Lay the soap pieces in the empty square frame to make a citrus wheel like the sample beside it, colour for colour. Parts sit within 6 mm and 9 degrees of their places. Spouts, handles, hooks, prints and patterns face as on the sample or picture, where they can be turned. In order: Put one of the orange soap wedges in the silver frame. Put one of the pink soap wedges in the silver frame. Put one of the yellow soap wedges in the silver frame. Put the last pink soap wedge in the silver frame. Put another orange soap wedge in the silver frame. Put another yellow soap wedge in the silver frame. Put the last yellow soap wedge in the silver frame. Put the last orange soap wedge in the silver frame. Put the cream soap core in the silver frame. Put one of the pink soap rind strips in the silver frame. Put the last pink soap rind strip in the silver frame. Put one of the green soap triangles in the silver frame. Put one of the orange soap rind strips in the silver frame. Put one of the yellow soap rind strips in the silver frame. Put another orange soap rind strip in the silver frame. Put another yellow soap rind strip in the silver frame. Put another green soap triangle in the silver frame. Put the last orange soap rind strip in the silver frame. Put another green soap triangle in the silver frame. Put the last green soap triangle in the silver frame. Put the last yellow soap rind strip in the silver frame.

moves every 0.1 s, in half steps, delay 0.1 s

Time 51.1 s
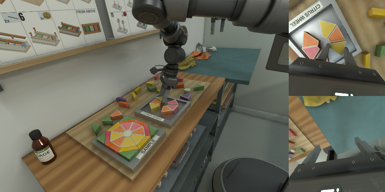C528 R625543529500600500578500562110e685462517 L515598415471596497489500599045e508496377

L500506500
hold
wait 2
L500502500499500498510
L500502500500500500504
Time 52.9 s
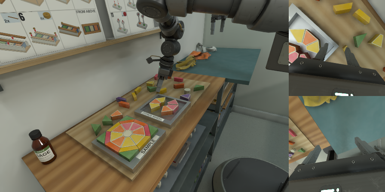C528 R625543530500600500578500562110e685462517 L512593438468594506517500598055e512492389

L485500602503538505500
L484500603503536505500
L484502600504536507500
L485506593504534507500
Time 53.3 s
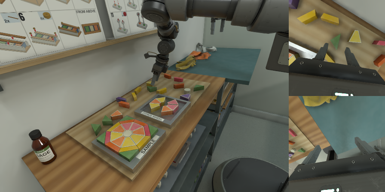C528 R625543529500600500578500562110e685462517 L508593459467593516543500590055e515497398

L488508576503528505500
L490510555502520504500
L494510532501512502500
L497508513
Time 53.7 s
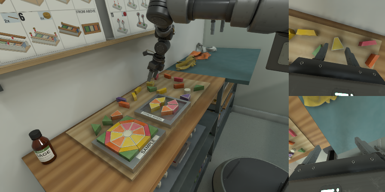C528 R625543530500600500578500562110e685462517 L505594475468592524560501580055e519500406

hold
hold
hold
L500512500
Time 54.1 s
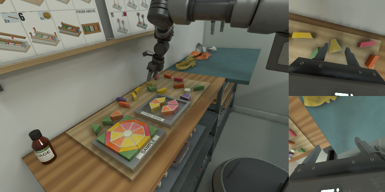C528 R625543529500600500578500562110e685462517 L505595477468591525562501578055e519501407

L499524503502502499500
L501524502
L500514500500500500500
L500508500
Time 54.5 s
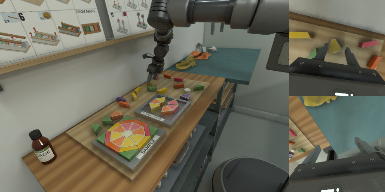C528 R625543530500600500578500562110e685462517 L505599477469591526563500578055e519504408

hold
hold
L500500500500500500489
hold
hold
